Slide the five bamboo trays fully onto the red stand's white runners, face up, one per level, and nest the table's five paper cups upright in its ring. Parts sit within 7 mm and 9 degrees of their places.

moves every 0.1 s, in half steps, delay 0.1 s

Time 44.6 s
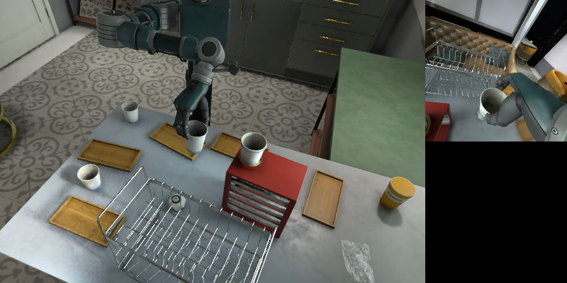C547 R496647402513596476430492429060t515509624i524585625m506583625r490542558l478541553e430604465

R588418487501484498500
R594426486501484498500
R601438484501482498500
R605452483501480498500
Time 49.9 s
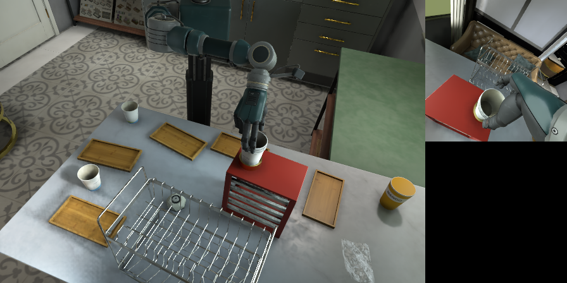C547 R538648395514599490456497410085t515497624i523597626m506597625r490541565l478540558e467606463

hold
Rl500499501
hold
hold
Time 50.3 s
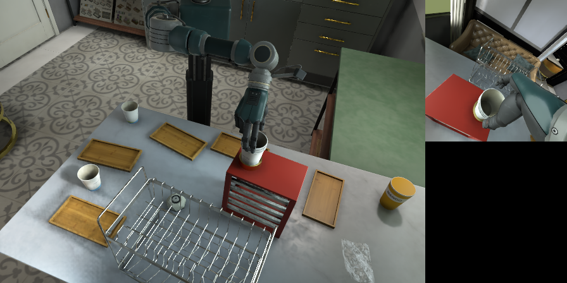C547 R537648395513599490456497410085t515497624i523597626m506597625r490540566l478539560e468606463

R502480504t500495500i500505500m500505500
R499458504
R499440504499502502500
R493442505499506502500
R478458507498510499500
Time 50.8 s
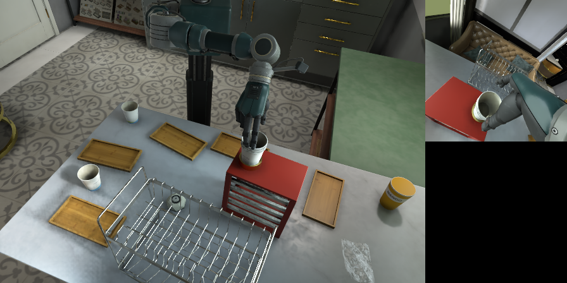C547 R537641395513599490456496410095t515492624i524602625m506601625r490540566l478539560e469603464

R454478510497514497500
R423504515494516498500
R404522520494518498500
R394536522494518498500
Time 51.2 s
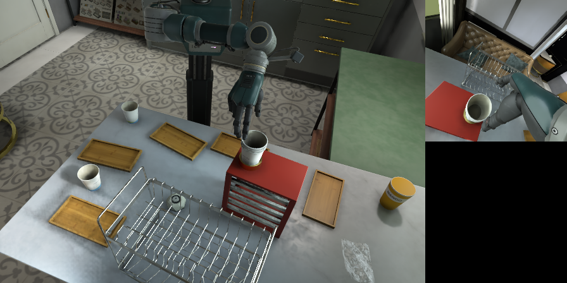C547 R530636396513598486448495415095t515492624i524602626m506602625r490540566l478539560e462599465

R395544520497516497500e400522493
R396550519498516499500
R399552518498516499500
R399552518497516500500
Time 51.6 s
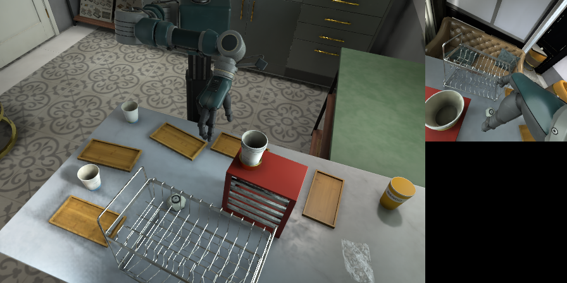C547 R508644400513597482439493421095t515492624i524602626m506602625r490540566l478539560e441602464

R401554520497516500500
R401554517497518500500
R401554517498520499500
R402554515498522499500
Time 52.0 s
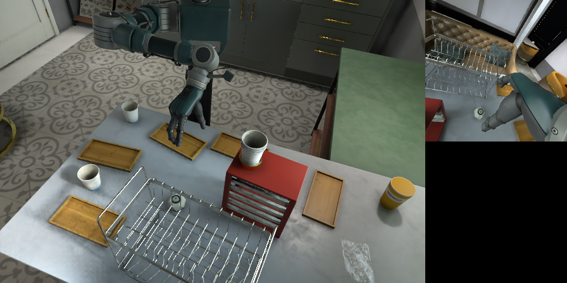C547 R487655403511597478430492429095t515492624i524602626m506602625r490540566l478539560e423607466

R402554515498524499500
R400554514500524500500
R399554513500526500500
R400552511498526499500
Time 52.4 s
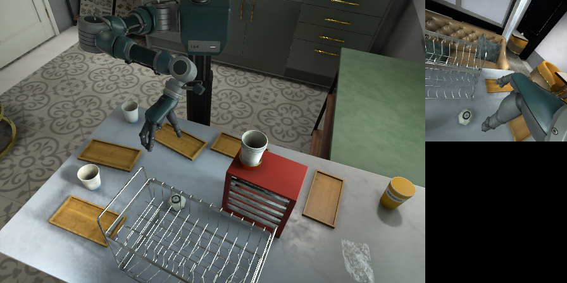C547 R467666405508597476420492441095t515492624i524602626m506602625r490540566l478539560e410613471

R400550511498524499500
R397548512498522499500
R397546512497522500500
R396546510497522500500
